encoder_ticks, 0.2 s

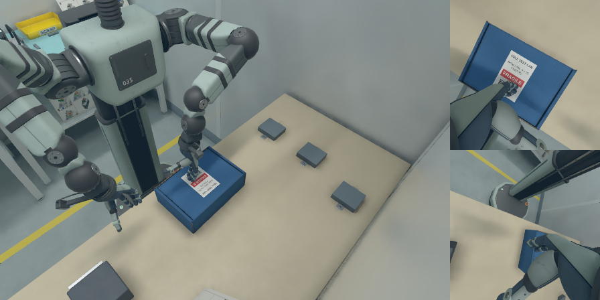R joints 148 29 -1 116 6 -30 -164, 442 -276 984, 53 -7 -85, -63 64 -44, 81, tips 13 -16 100, 17 92 103, 3 95 102, -11 96 99. L joints 101 10 71 103 53 -7 89, 409 -83 936, -7 -81 -58, -7 -58 81, 81, tips 13 31 89, 18 -110 90, 6 -108 94, -10 -111 88. Torso joints 775. Base. Camera 890 -357 1710, -46 46 -76, 69 72 2
3730,2380,2041,3374,2112,1702,186,81,13,-16,100,17,92,103,3,95,102,-11,96,99,3202,2162,2854,3220,2656,1970,3060,81,13,31,89,18,-110,90,6,-108,94,-10,-111,88,775,0,0,2048

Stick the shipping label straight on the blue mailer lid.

3729,2381,2041,3373,2112,1704,185,80,13,-17,100,18,95,101,3,95,102,-11,96,99,3197,2174,2860,3238,2652,1976,3067,81,13,32,89,17,-111,89,2,-110,93,-10,-111,88,775,0,0,2048
